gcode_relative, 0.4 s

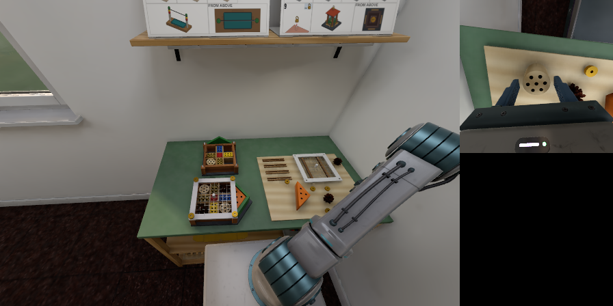R 329 -477 62, 0 0 -100, -18 98 0, 66. Base. Camera 4 144 772, 69 -5 -72, -7 -100 0

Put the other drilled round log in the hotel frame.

G91 G1 X0.1 Y-0.1 Z0.7 A0.0 B0.0 C0.0 S41.4
